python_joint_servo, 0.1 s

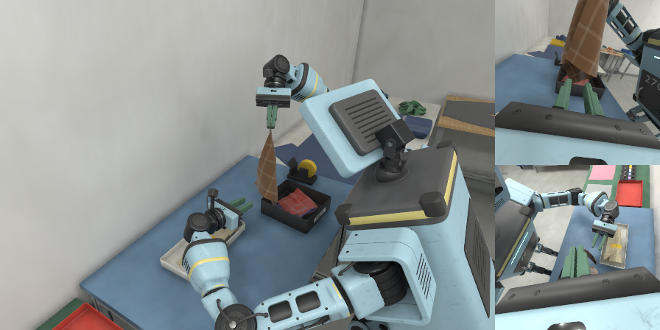R joints 145 17 -73 57 144 -97 -53, 502 -14 408, -31 69 -66, 91 42 1, 2. L joints 90 44 -53 91 145 -66 -71, 524 103 163, -17 -98 -11, -98 17 0, 24. Torso joints 363. Base. Camera 37 838 821, 47 -72 -50, -84 -54 -1
right.servo_j([2.528, 0.295, -1.283, 0.991, 2.506, -1.686, -0.922])
right.gripper.move(0.002)
left.servo_j([1.576, 0.767, -0.929, 1.584, 2.523, -1.145, -1.242])
left.gripper.move(0.024)
torso.move(0.363)
base.move(0.000, 0.000, 0.000)

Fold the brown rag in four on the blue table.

right.servo_j([2.529, 0.296, -1.283, 0.992, 2.505, -1.685, -0.921])
right.gripper.move(0.000)
